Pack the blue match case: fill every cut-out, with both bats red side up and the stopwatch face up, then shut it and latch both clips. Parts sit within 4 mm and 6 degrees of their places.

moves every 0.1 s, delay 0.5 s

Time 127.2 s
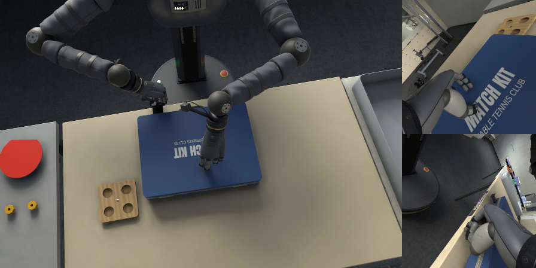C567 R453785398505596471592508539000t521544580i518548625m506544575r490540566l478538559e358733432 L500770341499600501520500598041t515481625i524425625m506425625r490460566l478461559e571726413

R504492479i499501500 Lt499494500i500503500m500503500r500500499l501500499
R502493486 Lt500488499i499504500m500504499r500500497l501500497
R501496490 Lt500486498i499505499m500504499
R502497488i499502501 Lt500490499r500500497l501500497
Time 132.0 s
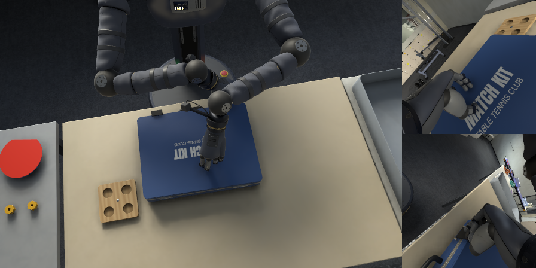C567 R516774396504596472591508540000t521544580i517549625m506544575r490540566l478538559e417745397 L501771341499600500520501598039t515479624i524424626m506424625r490460566l479461560e571726413

R494489516500502499500i500499499 L506478501t501514499i500490499m500491500
R487483520500505499500i500498499 L514463502t499503500i500496500m500495500
R478477518500509498500 L525457506t498497500i500501501m500500499
R468469510501515496500i500498500 L536458507m500502500e528478512
R461464503501518494500 L538464506i500502500
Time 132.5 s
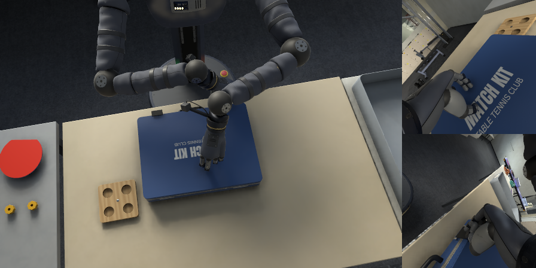C567 R516774396504596472591508540000t521544580i517549625m506544575r490540566l478538559e417745397 L501770341500600500520500598043t516482625i524424626m506424625r490460566l479461560e571726413

R459462500501519494500i500499500 L532473504
R463466500501517495500i500501500 L520483503
R471473501501514497500 L509491502
R481483501501509498500
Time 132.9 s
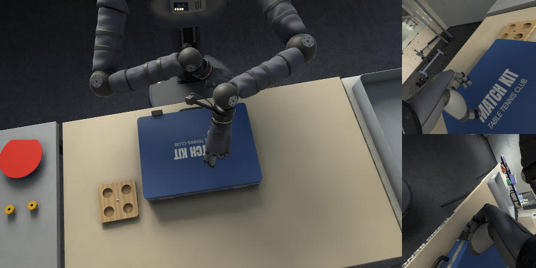C567 R511767402504596471594506533000t521544580i517548624m506544575r490540566l478538559e412744398 L507757342500600501520499598062t516493625i524415625m506416625r490460566l479461560e576720414

R492493500
hold
hold
hold
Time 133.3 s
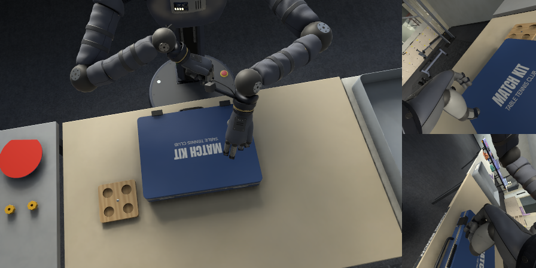C567 R494752403505595471600496507000t521544580i517547624m506544575r490540566l478538559e397739400 L520745344500600501520499598057t515490625i524417625m506417625r490460566l479461560e585714419

hold
hold
R500499501
R500499502
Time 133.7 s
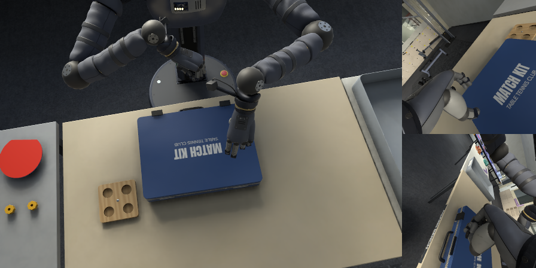C567 R489747404505596471600494499000t521544580i518546624m506544575r490540566l478538559e393737401 L520745344500600501520499598057t515490625i524417625m506417625r490460566l479461560e586714419

hold
L500500500
hold
hold
Rt500501505i499508502m500500502
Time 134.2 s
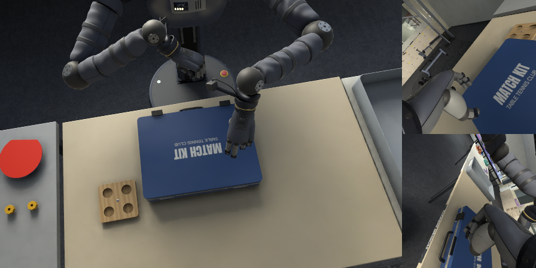C567 R490747404505596471600495499000t521544580i518546624m506544575r490540566l478538559e393737401 L520745344500600502520499598057t515490625i524417625m506417625r490460566l479461560e586714419

Rt498495524i498522505m500502517r500498509l501499503
Rt496474541i500544504m498520539r499507535l501498521
Rt494450537i502551499m498544546r498533552l498519544
Rt496450519i504535497m499554532r498560544l492553543
Rt498470504i504522496m500543512r499554521l492564521
Rt500487498m500524501r499534503l497546499
Rt500495499m500510499r500516498l501518495
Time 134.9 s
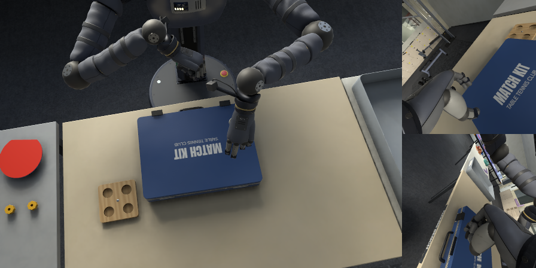C567 R490747404505596471600495499000t521544587i517552626m506543579r490540568l478538560e393737401 L520745344500600502520499598057t515490625i524417625m506417625r490460566l479461560e585714419

Rl502506497
Rr500504499l500504498
hold
hold
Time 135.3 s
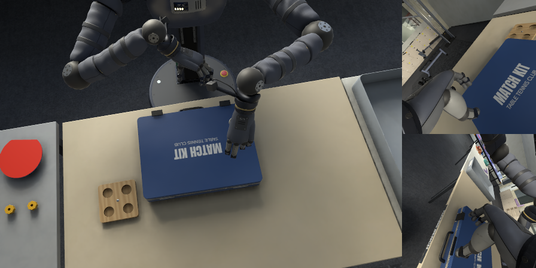C567 R490747404505596471600495499090t515493624i520600626m504596626r488591624l472583610e393737401 L520745344500600502520499598057t515490625i524417625m506417625r490460566l479461560e585714419

hold
hold
hold
hold
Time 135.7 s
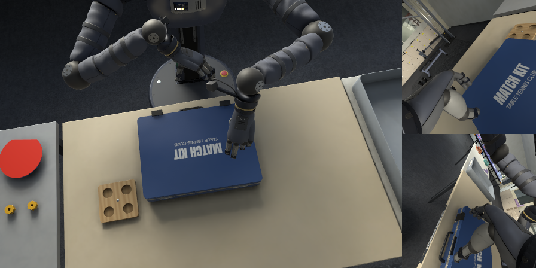C567 R490747404505596471600495499096t515488623i521605624m504606625r488607622l473602604e393737401 L520745344500600502520499598057t515490625i524417625m506417625r490460566l479461560e585714419

hold
hold
hold
hold
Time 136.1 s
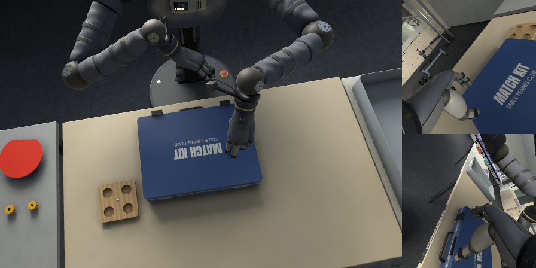C567 R490747404505596471600495499096t515488623i521606624m504606625r488607622l472605602e393737401 L520745344500600501520499598057t515490625i524417625m506417625r490460566l479461560e585714419

hold
hold
hold
hold
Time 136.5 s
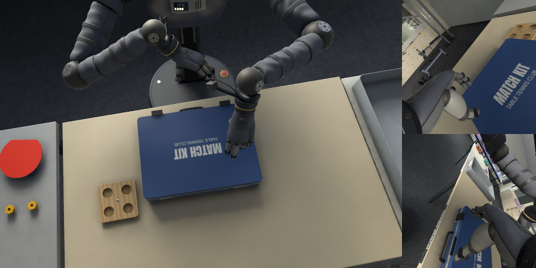C567 R490747404505596471600495499096t515488623i521606624m504606625r488607622l472605602e393737401 L520745344500600501520499598057t515490625i524417625m506417625r490460566l479461560e585714419

done
